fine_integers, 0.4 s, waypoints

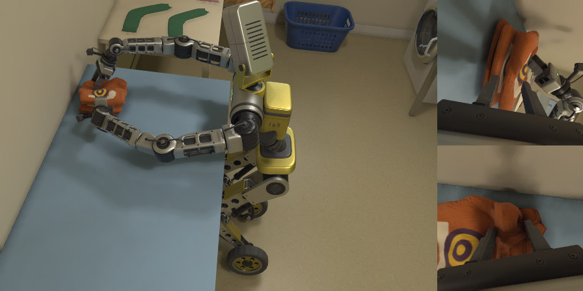R 717 -170 50, 45 23 -86, 39 -92 -4, 54. L 644 -19 68, 21 -88 -43, 9 -42 90, 44. Base. Camera 179 1479 1368, -2 -72 -70, -99 -7 10
71720,-16997,5031,-28450,-5546,-7579,5420,64372,-1858,6757,20069,2311,1530,4413,0,0,0

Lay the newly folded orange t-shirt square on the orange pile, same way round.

71724,-17000,5000,-28470,-5563,-7561,5419,64523,-2013,6469,19799,2370,1497,4413,4,3,-5
